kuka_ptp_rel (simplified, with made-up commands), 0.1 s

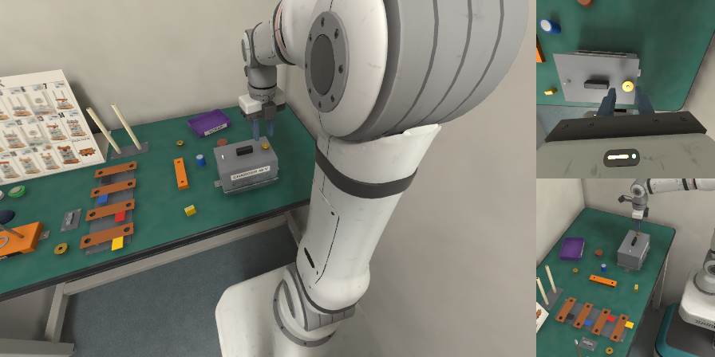R joints 4 2 111 0 66 167, 469 -32 162, 1 0 -100, 15 -99 1, 35. Torso joints 348. Camera -5 123 555, 61 -22 -77, -34 -94 0

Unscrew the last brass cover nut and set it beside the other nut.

PTP_REL {A1 0.09, A2 -0.15, A3 0.48, A4 -0.01, A5 -0.40, A6 -0.08}
